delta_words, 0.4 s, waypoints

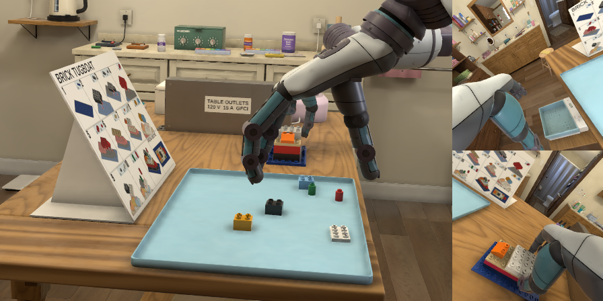R 171 370 1860, -3 100 0, -99 -3 12, 36, tips 21 19 153, 21 96 154, 9 55 79. L 114 223 895, 0 100 0, 100 0 7, 119, tips 22 14 152, 30 -130 154, 6 -130 154. Base. Camera 438, 1 23 97, 100 -4 0

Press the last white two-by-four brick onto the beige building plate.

R down 13 tipright 2 close 15t503532493i505469493m500500500 L left 2 down 1 away 1 tipaway 0 B500500500
